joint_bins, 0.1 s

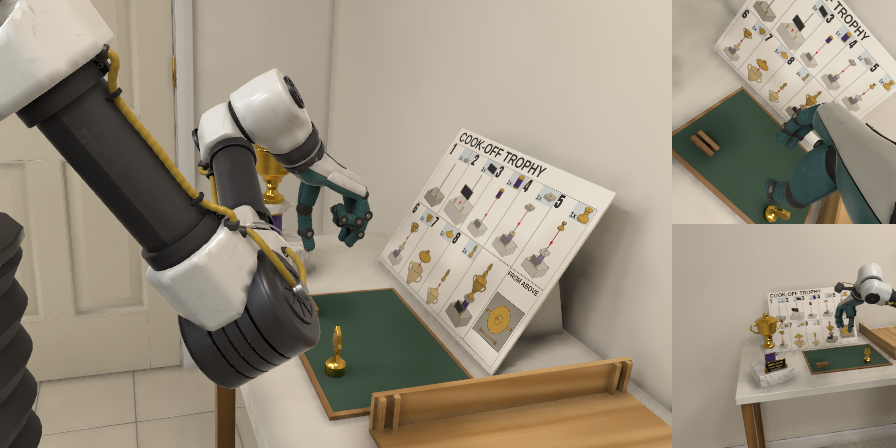R joints 1 35 119 2 -99 65, 398 -438 169, 3 1 -100, 53 -85 1, 45, tips 15 17 125, 24 76 125, 6 76 125, -10 41 66, -21 40 59. Torso joints 426. Base. Camera -458 -440 498, 94 -1 -34, 1 -100 6

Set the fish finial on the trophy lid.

105 144 133 134 140 148 119 128 128 128 128 128 128 128 128 128 128 128 128 128 128 128 128 128 128 128
